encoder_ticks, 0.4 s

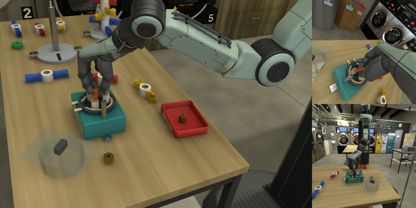R joints 11 25 92 -26 -87 38, 688 -196 109, 2 -4 -100, 58 -82 4, 9, tips 20 41 149, 31 68 150, 8 69 150, -14 51 68. Torso joints 650. Camera 837 472 567, -35 -72 -59, -92 39 8
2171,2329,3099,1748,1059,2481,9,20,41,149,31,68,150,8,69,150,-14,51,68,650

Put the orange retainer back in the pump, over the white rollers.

2171,2328,3098,1748,1061,2482,10,20,40,149,31,69,150,8,70,150,-14,51,68,650
